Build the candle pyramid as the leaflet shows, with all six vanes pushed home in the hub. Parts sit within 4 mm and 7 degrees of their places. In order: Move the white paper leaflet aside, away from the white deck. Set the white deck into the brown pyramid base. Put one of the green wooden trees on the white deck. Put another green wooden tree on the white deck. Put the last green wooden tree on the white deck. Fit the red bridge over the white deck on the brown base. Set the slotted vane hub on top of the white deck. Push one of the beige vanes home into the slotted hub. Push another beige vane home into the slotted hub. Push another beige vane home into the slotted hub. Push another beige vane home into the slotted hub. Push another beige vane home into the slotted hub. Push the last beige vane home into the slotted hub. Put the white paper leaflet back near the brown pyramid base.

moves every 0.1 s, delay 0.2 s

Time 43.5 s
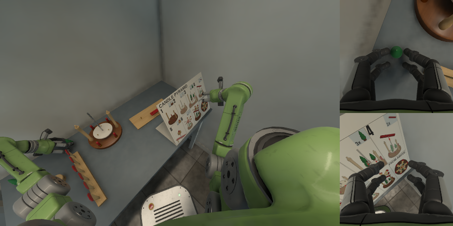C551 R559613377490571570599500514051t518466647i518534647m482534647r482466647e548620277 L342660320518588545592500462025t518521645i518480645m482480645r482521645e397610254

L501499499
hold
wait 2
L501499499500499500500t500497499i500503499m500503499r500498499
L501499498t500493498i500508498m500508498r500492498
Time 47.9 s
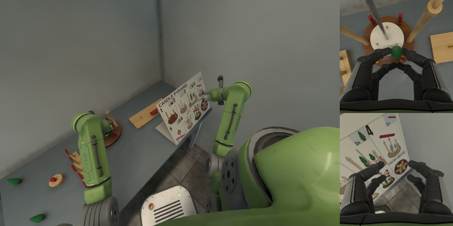C551 R558612377490571570599500514051t518466647i518534647m482534647r482466647e548618277 L406638333473587541584500554021t518518647i518482647m482494643r482508643e443618242

L496502504
L498500501
hold
hold
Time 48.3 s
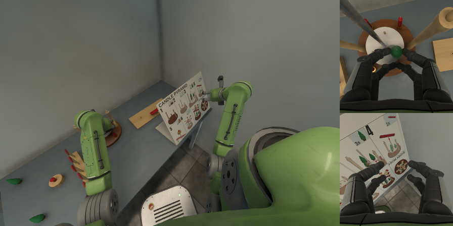C551 R559612377490571570599500514051t518466647i518534647m482534647r482466647e548618277 L403642338474588541584500554021t518518647i518482647m482494643r482508643e441618246

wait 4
L499500499
hold
L499499499
hold
hold
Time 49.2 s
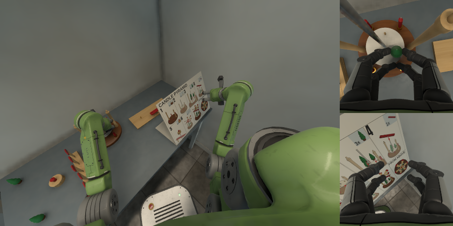C551 R559612377490571570599500514051t518466647i518534647m482534647r482466647e548618277 L403642339474587541584500554021t518518647i518482647m482494643r482508643e441618246

L500500499
L500502498
L500503497499500500500
L500504497
L500504499
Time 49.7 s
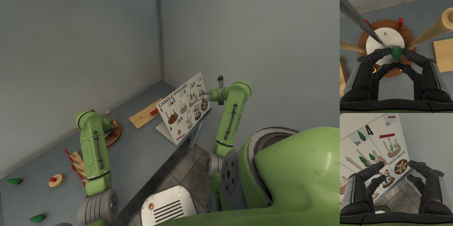C551 R559612377490571570599500514051t518466647i518534647m482534647r482466647e548618277 L403643338474588541584500554021t518518647i518482647m482494643r482508643e441618245

L500505499
L500505499
L500506499
L500507499
